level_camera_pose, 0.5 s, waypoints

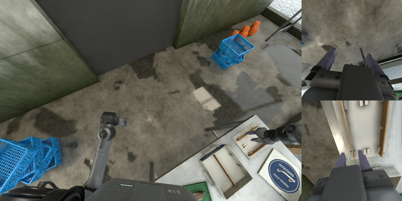R 733 781 27, 0 100 0, 47 0 -88, 40. L -230 761 112, 0 100 0, 100 0 -10, 94. Base. Camera 870, 0 93 37, 100 0 0
R683695257500600500547500412040 L442690278500600500600500490094 B500500500

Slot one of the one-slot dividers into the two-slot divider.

R685709258500600499547499412023
